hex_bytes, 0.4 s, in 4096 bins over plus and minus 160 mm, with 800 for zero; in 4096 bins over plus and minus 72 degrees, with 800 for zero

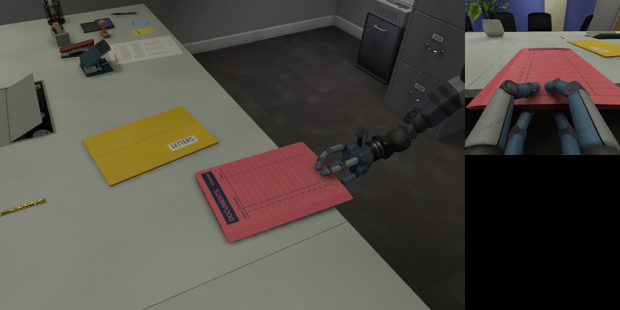R 249 712 775, -91 16 -38, -17 70 70, 19, tips 0 -17 146, 17 -1 146, -1 18 146, -17 1 146. Base. Camera 726, 0 64 77, 100 0 0

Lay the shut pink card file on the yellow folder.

AB16578688D08CF7F7FE88008008088018028098027FB8088027EA7F8800800800
